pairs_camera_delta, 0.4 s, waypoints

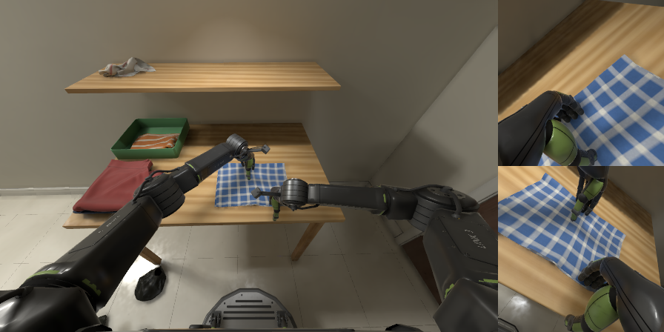R 96 169 645, -7 81 58, 0 -58 82, 60, tips 15 9 124, 21 84 125, 3 84 126, -13 85 121, -28 87 109. L 7 29 782, 9 83 55, -18 56 -81, 61, tips 15 -9 124, 21 -84 125, 4 -85 125, -13 -85 122, -28 -87 109. Base. Head 0 46. Camera 605, 0 -70 -72

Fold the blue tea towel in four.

R: position x=+15 y=+1 z=+0 rotation rx=-0.1 ry=+0.1 rz=+0.0 grip=-1 thumb thumb_x=+0 thumb_y=+0 thumb_z=+0 index index_x=+0 index_y=+0 index_z=+0 middle middle_x=+1 middle_y=+1 middle_z=-1 ring ring_x=+0 ring_y=+1 ring_z=+0 little little_x=+1 little_y=+0 little_z=+0 | L: position x=+0 y=+3 z=+2 rotation rx=-0.5 ry=+0.0 rz=+0.1 grip=+2 thumb thumb_x=+0 thumb_y=+0 thumb_z=+0 index index_x=+0 index_y=+0 index_z=+0 middle middle_x=+0 middle_y=-5 middle_z=+2 ring ring_x=+0 ring_y=+1 ring_z=+0 little little_x=+0 little_y=+0 little_z=+0 | base forward=+0 left=+0 turn_left=+0.0
